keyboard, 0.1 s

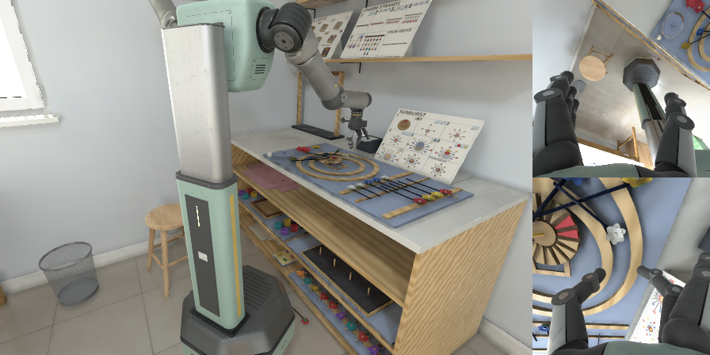R 465 410 1443, 4 100 4, 72 -6 69, 46, tips 0 -32 145, 23 102 130, 0 31 147, -23 102 130. L -218 -7 1557, 0 100 0, 84 0 -54, 126, tips 0 76 145, 23 -74 147, 0 -74 147, -23 -74 147. Base. Camera 1308, -1 38 92, 100 2 0

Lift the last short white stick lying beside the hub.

R> w1 e1 thumb 0 -1 0 middle 0 1 0
